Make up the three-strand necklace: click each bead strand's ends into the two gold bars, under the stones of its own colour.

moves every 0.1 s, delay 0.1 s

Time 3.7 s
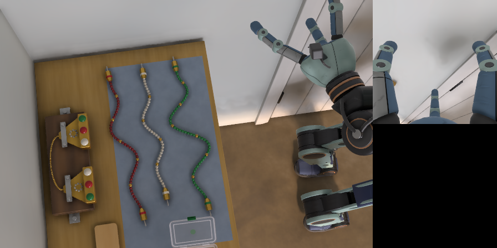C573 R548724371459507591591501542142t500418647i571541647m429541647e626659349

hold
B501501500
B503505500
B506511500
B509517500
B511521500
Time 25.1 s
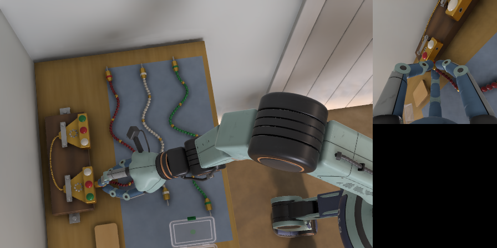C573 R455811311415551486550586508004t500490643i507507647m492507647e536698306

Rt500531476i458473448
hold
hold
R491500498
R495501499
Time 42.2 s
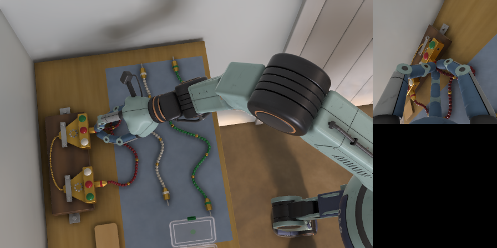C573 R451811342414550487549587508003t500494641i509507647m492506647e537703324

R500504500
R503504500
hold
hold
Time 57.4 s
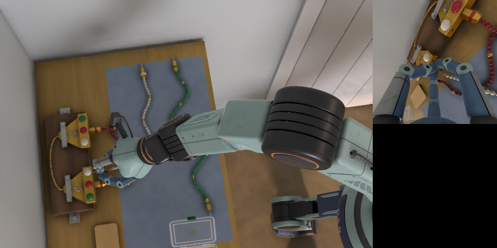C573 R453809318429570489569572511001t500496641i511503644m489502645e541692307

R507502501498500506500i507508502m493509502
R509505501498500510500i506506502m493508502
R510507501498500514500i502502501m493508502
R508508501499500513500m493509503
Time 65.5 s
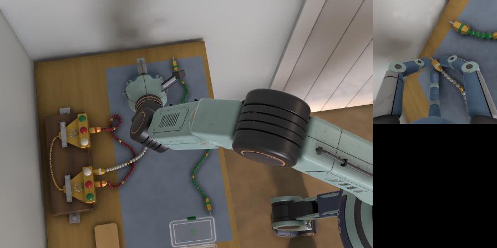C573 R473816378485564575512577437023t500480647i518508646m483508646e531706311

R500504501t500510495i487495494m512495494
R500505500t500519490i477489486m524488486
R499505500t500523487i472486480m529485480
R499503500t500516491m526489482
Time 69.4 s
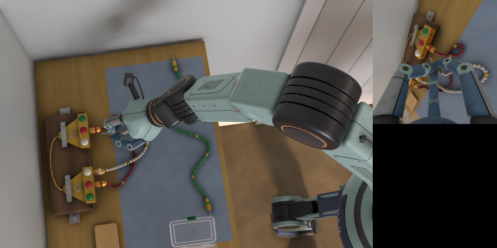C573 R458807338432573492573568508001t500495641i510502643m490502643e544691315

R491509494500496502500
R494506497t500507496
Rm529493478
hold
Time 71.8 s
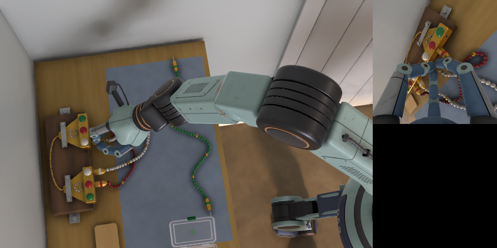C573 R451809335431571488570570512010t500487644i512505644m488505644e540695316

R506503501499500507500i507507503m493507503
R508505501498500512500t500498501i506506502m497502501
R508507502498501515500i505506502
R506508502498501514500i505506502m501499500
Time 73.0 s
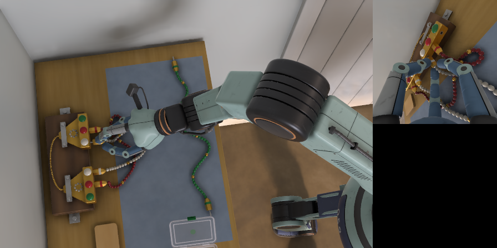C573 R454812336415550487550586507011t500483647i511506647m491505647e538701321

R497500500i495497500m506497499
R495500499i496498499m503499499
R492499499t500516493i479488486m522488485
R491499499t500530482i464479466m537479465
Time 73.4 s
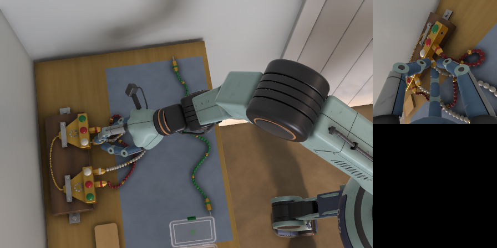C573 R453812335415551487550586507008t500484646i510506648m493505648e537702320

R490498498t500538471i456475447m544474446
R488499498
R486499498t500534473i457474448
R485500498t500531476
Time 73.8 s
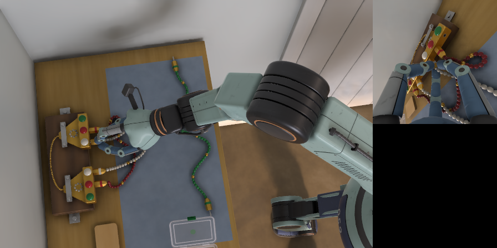C573 R452811335415551487550586507004t500490643i508508647m494507647e537702320

R484500498500499501500
R484500498
hold
hold
R490501499
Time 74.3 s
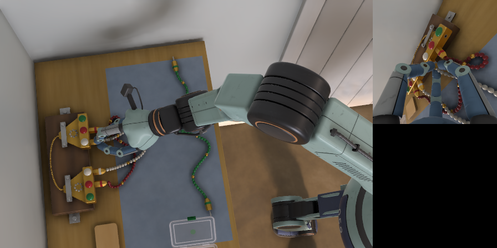C573 R451811335415551488551586507004t500492642i508509647m494508647e537702319

R495502499
R500503500
R503503501
R503503501
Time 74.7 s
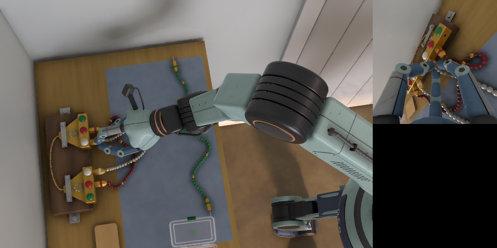C573 R452811335414550487549587507004t500491643i509507647m494506647e537702320

hold
hold
R501503500
hold
hold
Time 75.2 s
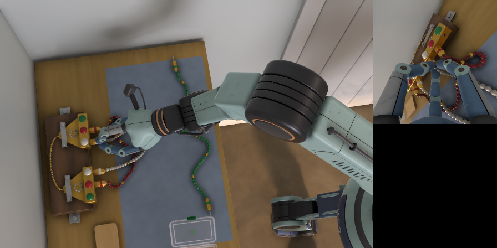C573 R452811335414549487548587507002t500491642i509506647m494505647e537702320

hold
hold
hold
R502503501
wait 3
R499502500
R495502499
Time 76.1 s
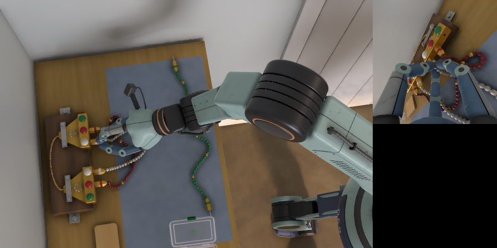C573 R453811335414549486548587507002t500491642i509506647m494505647e537702321

R492502499
R490502499
R488502499
R486502498
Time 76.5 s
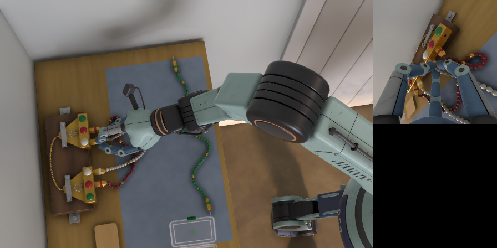C573 R452811335414550487549587507003t500492642i508507647m494507647e537702320

R486502498
hold
R490503499t500528479
R494503500
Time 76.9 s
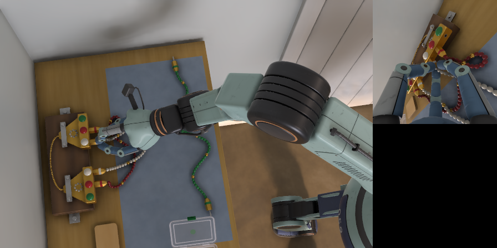C573 R452811335414550487549587507003t500492641i508508647m494507647e537702320

R497503500
R500504500
R500503500
hold
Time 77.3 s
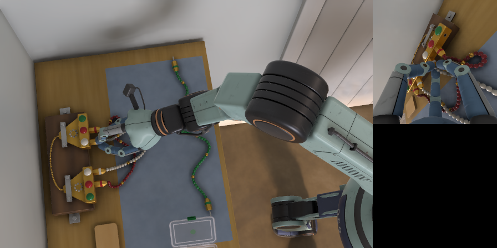C573 R452811335414549487549587507002t500491642i508506647m494506647e537702320

R499503500
hold
Ri458474449m542474447
Rt500521486i466479465m534479464
R498503500t500503498i488492489m511492489
Rt500490504i507503499m491503499
Rt500487505i510505499m488505499
Rt500487505i511505500m487506500
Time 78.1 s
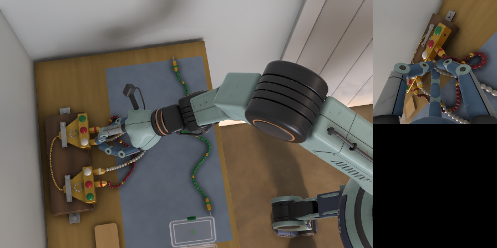C573 R452812335414549487549587507010t500486644i511507646m490506646e537702320

R500500501t500492503i510504501m492504501
R505495501t500499501i508502501m498501501
R510490501500498500500t500502499
R520485499501491499500
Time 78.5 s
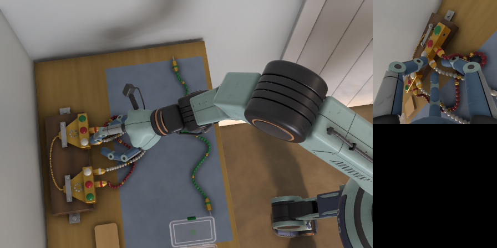C573 R453811335414550486549587508031t500477648i521513647m481511647e538700321

R530482496501483498500i501498500
R533485494501475498500i498498500
R532490492501470497500i496498500
R533494490501468497500i496499500
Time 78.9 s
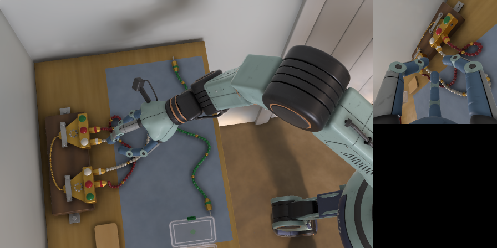C573 R466804333423552464547585523029t500479646i522512647m482510647e545695326

R534496488501468497500
R536498487502468497500
R537499485503467497500
R537501483503467498500
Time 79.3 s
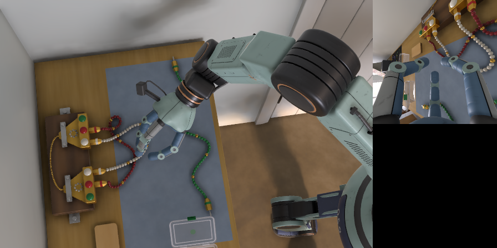C573 R480803328445556438536583543027t500479646i519511647m482510647e547695330

R537502482502468498500
R536504482503468498500
R535505481503468499500
R530507482503469499500
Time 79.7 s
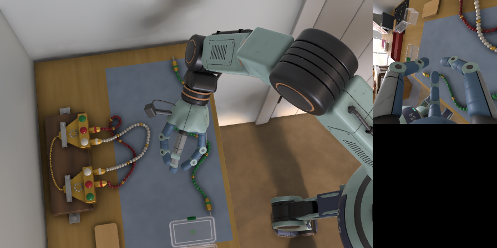C573 R499804319485561422511579560026t500479646i519511647m482510647e546696329

R524509484503472499500
R515509488502478500500
R507507492501485500500
R503504496501492500500
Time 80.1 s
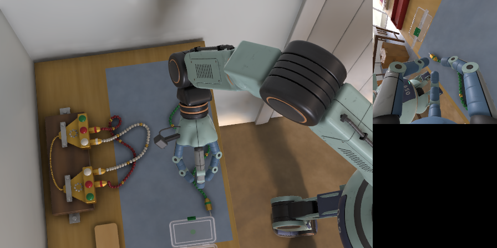C573 R508807313512564424490577563026t500479646i519511647m482510647e542698326

hold
hold
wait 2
R499499500
hold
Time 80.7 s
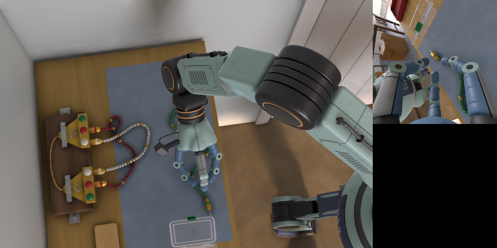C573 R509808312517564425485576563026t500479646i519511647m482510647e541699325

hold
hold
R502504494
R505508487
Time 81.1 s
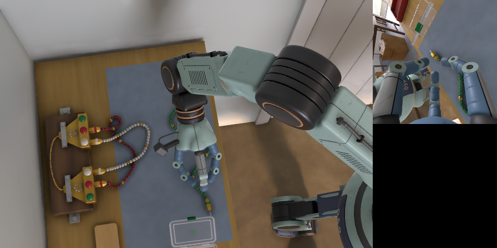C573 R509808312517565425485576563026t500479646i519511647m482510647e541699325

R507511480
R508513478500499500500
R506513483
R504511490
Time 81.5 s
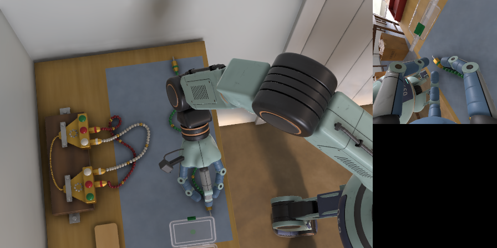C573 R512814303518564425485577563026t500479646i519511647m482510647e539700322

R502508495
R501506498
hold
R500502500t500505500i495498500m505499500
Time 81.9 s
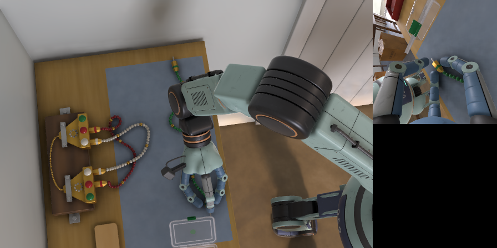C573 R512816302517564425485577562025t500479646i518509646m482509646e538701322

R500503500t500511500i491496500m505499500
R500504500i494498500m505499500
R500505500t500505500i495499500m505499500
R500505500t500501499i496500499m504501499
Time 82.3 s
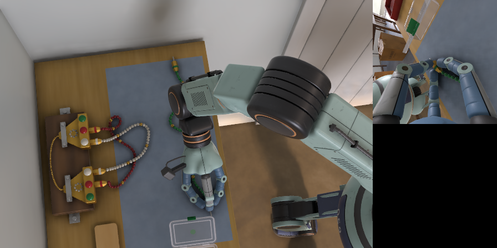C573 R512817302518564425485577562011t500489646i513505646m486505646e538701322

R500504499t500508495i487496493m513497493
R500504499t500516490i478492486m521493487
Rt500521487i472489480m527490481
Rt500520487m526491482
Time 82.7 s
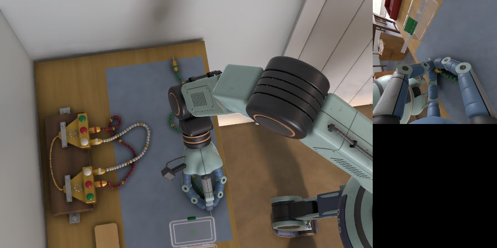C573 R513817302518564425485577562004t500491644i510500644m489500643e538702322

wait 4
R500502500
R500500500
R499498502
R499496503t500517489i473491481m526491482
R499496506i473490480m526490481
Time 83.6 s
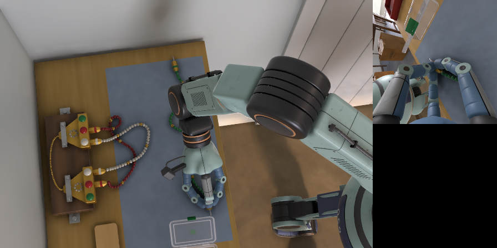C573 R512816303518564425485577562001t500495643i510502644m489502644e538701322

R498495507i473488479m527489480
R498492506
R499490504
R500494502
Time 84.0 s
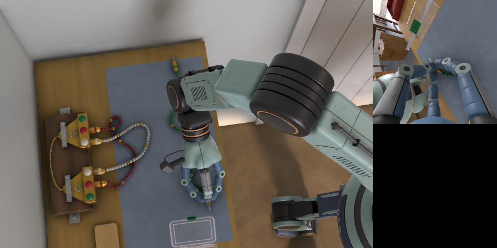C573 R512814305517564425485577563001t500495643i510502644m489502644e539701323

R500498500
hold
hold
R494494500500507500500
R488488501500515500500
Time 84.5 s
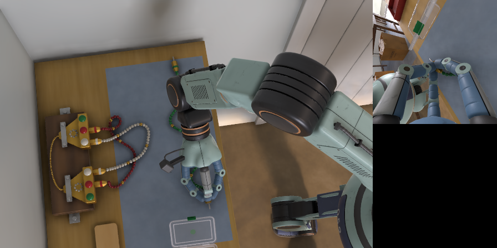C573 R511812305516564425486577563001t500495643i510502644m489502644e540699322

R482487501501522500500
R477488500501528499500
R473490500501531499500
R472492500502532500500
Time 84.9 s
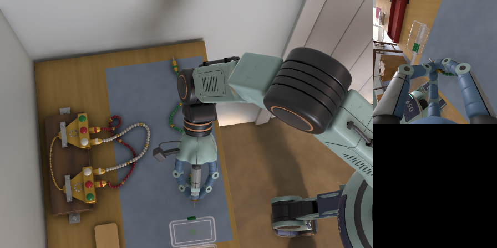C573 R502807305490565425510576565001t500495643i510502644m489502644e545692321

R471494500502532500500
R470495499501531500500
R469496499501531499500
R469498499502532499500
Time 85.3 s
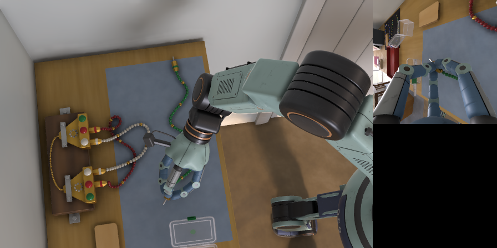C573 R487804305457567439539574555001t500495643i510502644m489502644e549686315

R468500498502532499500
R469501498501530499500
R474502498501525499500
R481502498501519500500
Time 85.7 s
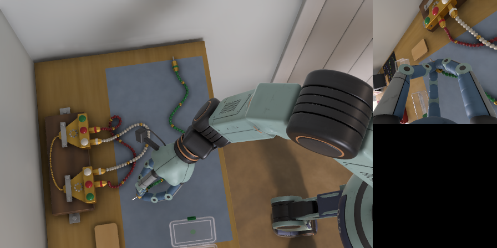C573 R475804305438569462559573535001t500495643i510502644m489502644e549684308

R484503498501516500500
R484504498501516499500
R483505498500516499500
R483506498500514500500
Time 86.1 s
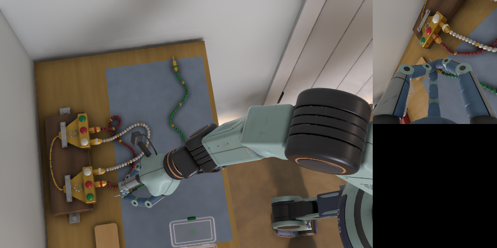C573 R466806305431570481567572519001t500495643i510502644m489502644e547684302

R485507498501509500500
R488508498
R493505500
R497501500
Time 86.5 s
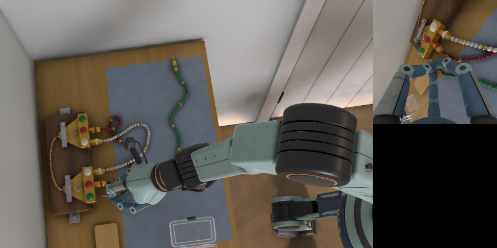C573 R459809304429570491570571510001t500495643i510502644m489502644e543688299

hold
R500500500
hold
hold
R498500501499498500500
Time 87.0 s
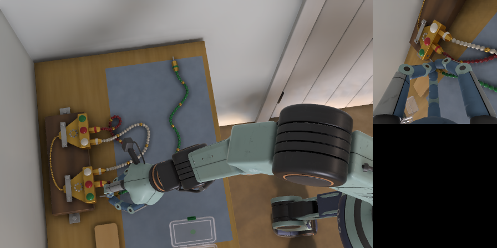C573 R459809304429570491569571510001t500495643i510502644m489502644e543688299

R497500502499497500500
R496500501500497500500
R496500500
R496500500
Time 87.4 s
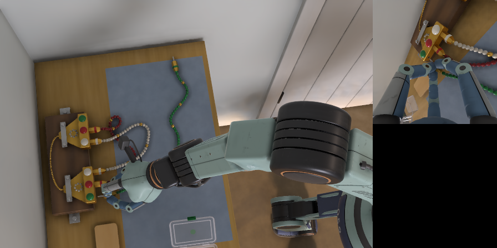C573 R457809305430570488569571512001t500495643i510502644m489502644e542689300

R495500500
R495500499
R495500499
R494500499
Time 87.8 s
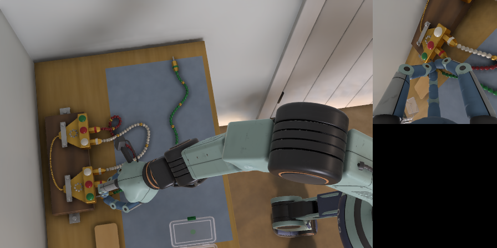C573 R456809305430570488569571512001t500495642i510502644m489502644e542689300

R493500499
hold
hold
Rt500515490
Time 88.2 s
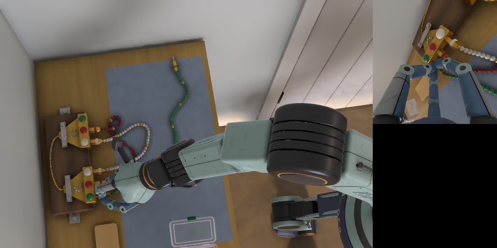C573 R454809304430570488569571512001t500496642i510502644m489502644e541690300

hold
hold
Rt500515490
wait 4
Rm527488480
Rt500514491i473488479
Ri473488480
Rt500513491m527488481
Ri474488480m526489481
